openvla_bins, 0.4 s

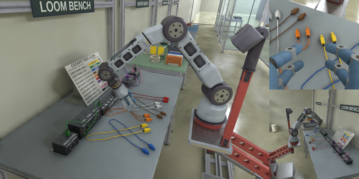R -14 87 1050, 51 70 50, 12 52 -85, 42, tips 18 -29 147, 18 29 147, -18 29 146, -18 -29 147. Base. Camera 679, 4 -90 -44

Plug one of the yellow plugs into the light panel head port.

163 164 113 127 132 73 84 128 128 128 128 128 128 128 128 128 128 128 128 128 128 128
